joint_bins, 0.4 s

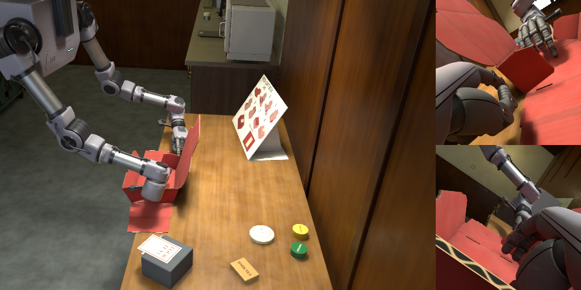R joints 24 -5 50 67 -92 -104, 424 -5 814, -15 57 -81, -10 81 58, 49, tips 16 16 124, 23 80 126, 5 80 125, -14 81 122, -35 81 109. L joints 8 20 69 88 -70 -85, 448 228 798, 10 -48 -87, -46 75 -47, 0, tips 33 -78 95, 26 -110 122, 5 -40 64, -11 -37 58, -27 -36 55. Torso joints 560. Base. Camera 878 -1340 1763, -14 86 -49, 98 18 5

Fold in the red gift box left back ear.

128 128 128 128 128 128 178 126 129 128 128 128 128 128 128 128 128 128 128 128 128 128 78 140 198 103 146 141 0 128 128 128 128 128 128 128 128 128 128 128 128 128 128 128 128 128 128 128
